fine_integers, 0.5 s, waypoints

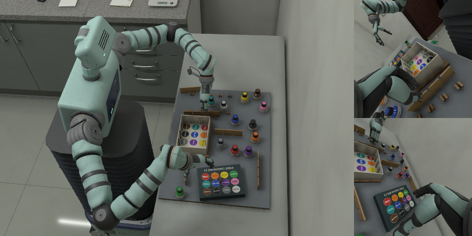R 473 -250 179, 0 0 -100, 85 53 0, 81, tips 13 -10 103, 18 89 104, 3 90 105. L 454 132 86, 0 0 -100, -8 100 0, 14, tips 13 -26 105, 18 -53 105, 4 -53 105. Base. Camera 623 -1014 1482, -16 60 -78, 99 15 -9
47332,-25018,17869,-15159,-27498,2,8060,1270,-1043,10328,1782,8904,10426,341,8967,10526,45443,13233,8648,-1181,31352,23,1416,1290,-2588,10458,1773,-5265,10534,364,-5263,10535,0,0,0

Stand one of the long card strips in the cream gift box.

47358,-25012,17848,-15158,-27497,9,8060,1258,-1031,10331,1785,8895,10429,337,8960,10529,45552,13315,4870,-1155,31394,3,1420,1307,-2590,10463,1771,-5211,10565,364,-5255,10537,4,8,2
